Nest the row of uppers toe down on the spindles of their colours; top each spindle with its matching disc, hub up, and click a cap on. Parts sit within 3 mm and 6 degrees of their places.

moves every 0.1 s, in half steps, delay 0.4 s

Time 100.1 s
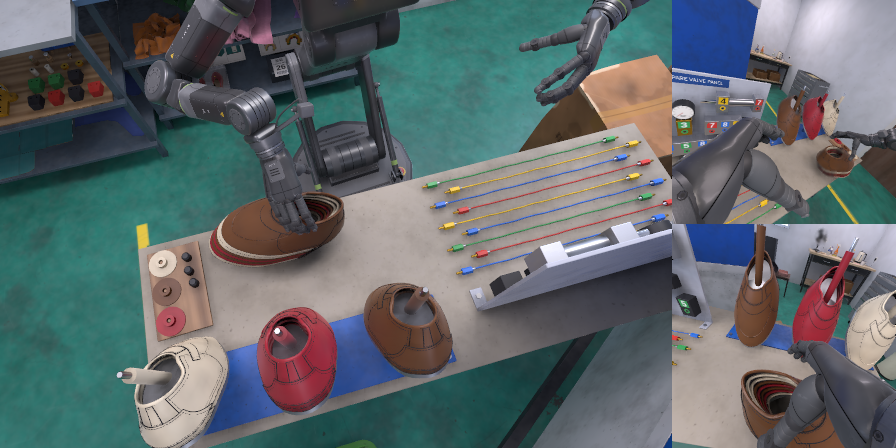C567 R478698348540592502506499400096t515478617i521616618m504616619r488617616l472614595e399686416 L588653392416553492494507600096t516512623i521398625m503394626r487393622l473398604e640644497

R498498499
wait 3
R502526501500498500500
R506550501
R508564502
R509558500
R506546501499500502500
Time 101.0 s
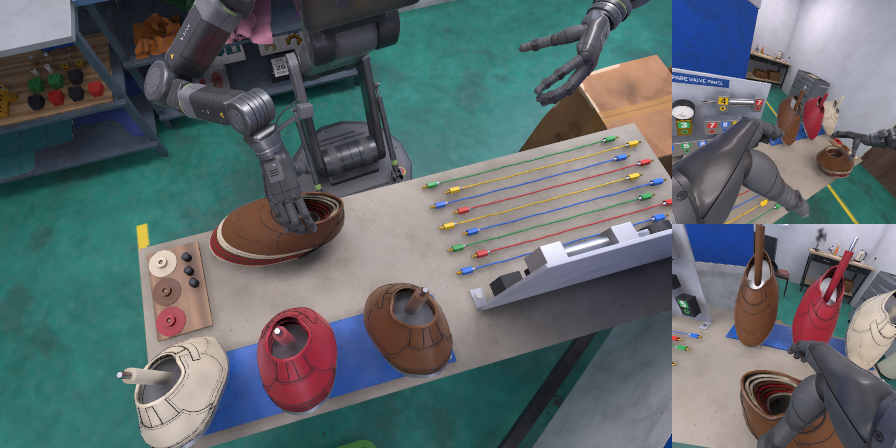C567 R478698348540592502506499400096t515478617i521616618m504616619r488617616l472614595e399686416 L588653392416553492494507600096t516512623i521398625m503394626r487393622l473398604e640644497

R504528500t500503502i500497502m500498502r500496502l500498502
R502514501t500505503i500495503m500496503r500494504l500495504
Ri500495503m500495503r500494503
Ri500495503m500494503r500494503l500496503
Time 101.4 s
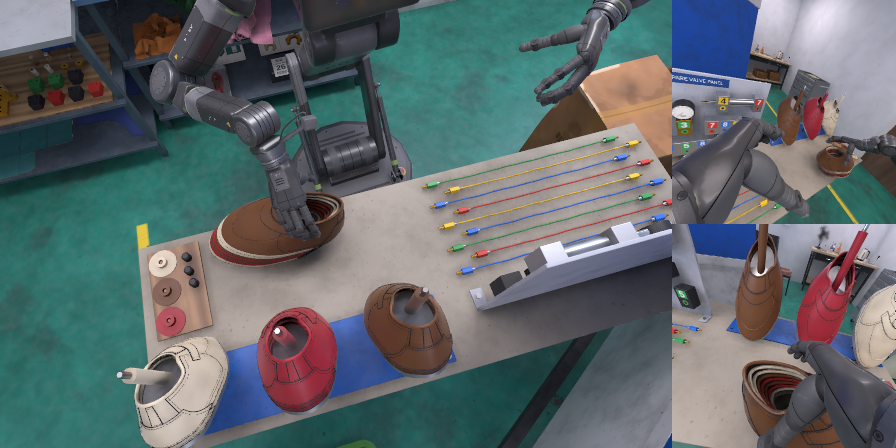C567 R480710348540592502507499400096t515478617i521616618m504616619r488617616l472614595e401690420 L588653392416553492494507600096t516512623i521398625m503394626r487393622l473398604e640644497

Rt500502501i500495503m500495503r500497501l500496503
Rt500504503i500495503m500495503r500499500l500496503
Ri500494503m500495502l500496503
Rt500504502i500494502m500495501l500498501
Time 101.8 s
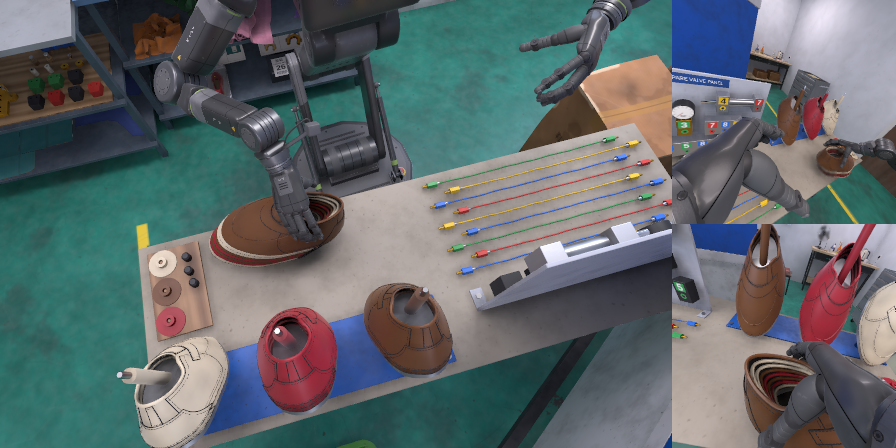C567 R480713349539592502507499400096t515482620i521611621m504612622r488612619l472610599e401691421 L588653392416553492494507600096t516512623i521398625m503394626r487393622l473398604e640644497

Rt500505502m500499500r500501500
Ri500496501
Rt500504501i500494500l500501500
Rt500503501i500497500
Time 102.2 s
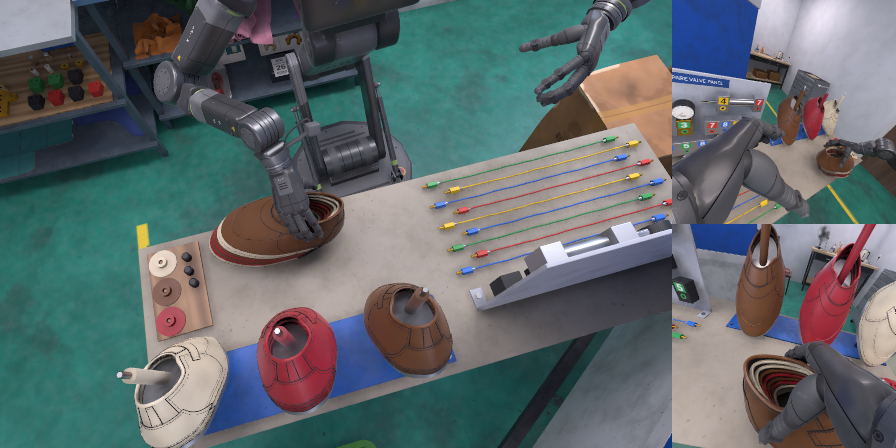C567 R480713348539592501507498400096t515486622i521605624m504607625r488611619l472606601e401690421 L588653392416553492494507600096t516512623i521398625m503394626r487393622l473398604e639644497

Rt500506500i500501500
Rt500506500
Rt500502500i500499500r500499500l500499501
Rt500506502i500493501m500496501r500498501l500498501
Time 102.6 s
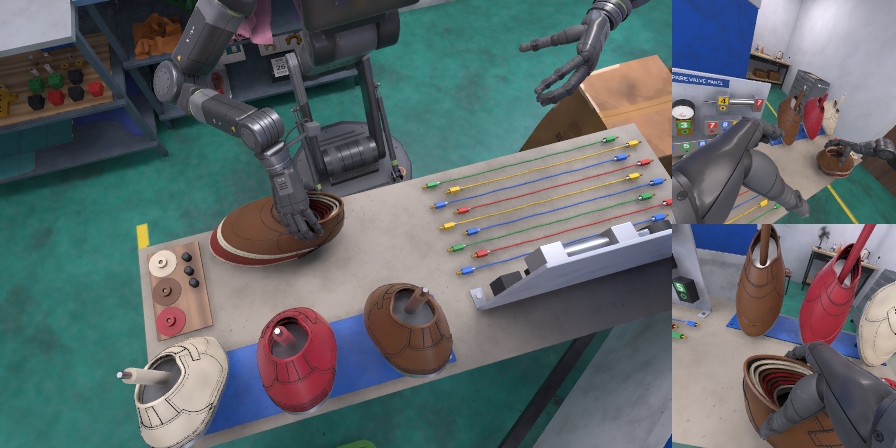C567 R480713348539592501507498400096t515491624i521600625m504607625r488612619l472607601e401691421 L588653392416553492494507600096t516512623i521398625m503394626r487393622l473398604e640644497

Rt500514503i500489502m500494501r500497501l500497502
Rt500521503i499488502m500493501l500496503
R500500500501500498500t500521503r500497501
R498496499t500521502i499489502m500494501
